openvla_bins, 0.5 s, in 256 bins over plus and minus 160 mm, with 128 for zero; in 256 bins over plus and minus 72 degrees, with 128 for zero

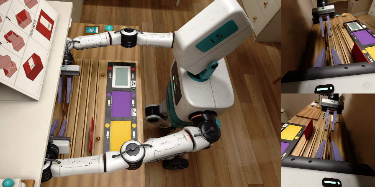R -356 32 963, -6 100 5, -99 -5 -15, 26. L -352 128 911, -11 -49 87, 99 5 15, 26. Base. Camera 1018, 10 -48 -87

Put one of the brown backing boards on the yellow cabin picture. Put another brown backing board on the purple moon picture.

127 135 141 128 128 127 51 127 135 141 128 128 127 51 128 128 128
